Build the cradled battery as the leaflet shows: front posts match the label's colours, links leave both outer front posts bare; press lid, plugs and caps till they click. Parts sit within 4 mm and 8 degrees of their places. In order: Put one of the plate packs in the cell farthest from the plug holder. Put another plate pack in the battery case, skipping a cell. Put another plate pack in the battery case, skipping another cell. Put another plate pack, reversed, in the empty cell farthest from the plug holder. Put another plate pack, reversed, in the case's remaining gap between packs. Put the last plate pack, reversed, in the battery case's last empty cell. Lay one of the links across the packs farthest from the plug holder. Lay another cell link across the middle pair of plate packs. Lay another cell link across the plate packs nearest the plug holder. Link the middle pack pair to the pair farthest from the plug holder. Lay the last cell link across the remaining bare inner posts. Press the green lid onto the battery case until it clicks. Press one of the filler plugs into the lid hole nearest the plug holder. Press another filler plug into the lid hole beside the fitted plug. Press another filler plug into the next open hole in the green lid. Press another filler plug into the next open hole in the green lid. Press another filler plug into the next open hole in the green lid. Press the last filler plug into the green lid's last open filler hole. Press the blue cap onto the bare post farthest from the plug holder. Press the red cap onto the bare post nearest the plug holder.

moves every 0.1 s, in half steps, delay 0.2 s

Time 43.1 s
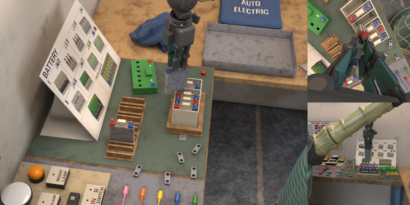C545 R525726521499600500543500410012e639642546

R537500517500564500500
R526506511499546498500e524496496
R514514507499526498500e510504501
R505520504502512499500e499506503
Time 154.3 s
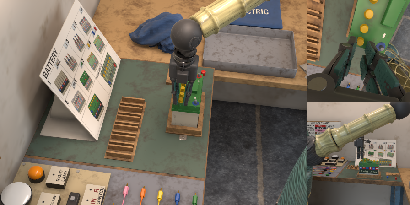C545 R527745504500600501599500484022e632657554

R539502596e577540519
R540506603e577540517
R537506602500500500500e573540513
R539506601e569540510
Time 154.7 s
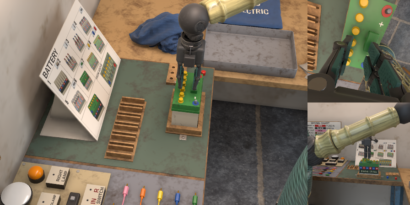C545 R535743524500600500599500484032e649665557

R535506591e558538508
R528506577
R521514558
R514526541
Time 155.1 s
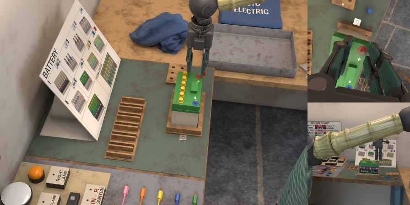C545 R543745542500600499599500484032e660671559

R511548528
R510576530
R507590526e499536510
R507584522
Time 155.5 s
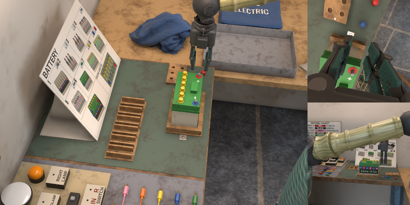C545 R546753551500600500599500484032e664676560

R506566513
R502542503
R501524497
hold
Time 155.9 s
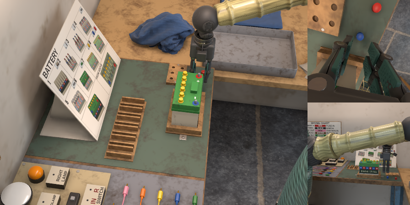C545 R548770556500600500599500484032e664682561

hold
hold
R499510503500502500495
R497522507
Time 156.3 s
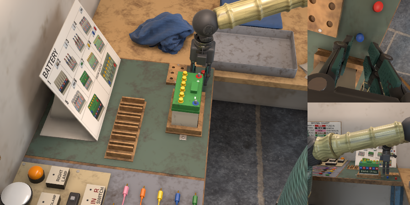C545 R548772555500600500599500484032e664683562

R496530505
R498532501
R499528498
R499518498
